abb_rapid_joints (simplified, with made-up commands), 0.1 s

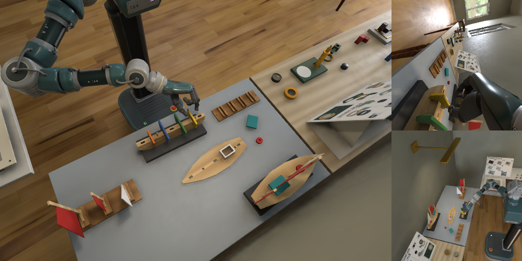R joints 61 56 -73 122 49 -36 -21, 532 -39 133, 66 7 -74, 8 98 17, 15, tips 15 24 124, 15 65 125, 7 43 73, -10 40 66, -21 39 59. Torso joints 636. Base. Camera 874 -294 825, -34 29 -89, 55 83 6
MoveAbsJ [61.2,55.7,-72.5,122.4,49.3,-35.5,-20.5], v10, fine, tool0;
g_MoveTo 15.3;
Set_thumb [15.5,24.1,124.5];
Set_index [15.3,65.3,125.4];
Set_middle [6.5,43.4,73.5];
Set_ring [-9.6,40.2,65.6];
Set_little [-21.2,38.7,59.2];
Set_torso [636.4];
Set_base [0.0,0.0,0.0];

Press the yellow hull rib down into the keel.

MoveAbsJ [63.7,56.1,-71.8,123.5,52.2,-37.5,-20.7], v150, fine, tool0;
g_MoveTo 10.8;
Set_thumb [15.6,28.8,124.6];
Set_index [14.9,65.6,125.1];
Set_middle [6.5,44.1,73.3];
Set_ring [-9.6,40.2,65.3];
Set_little [-20.8,38.7,59.1];
Set_base [-0.1,0.0,0.0];
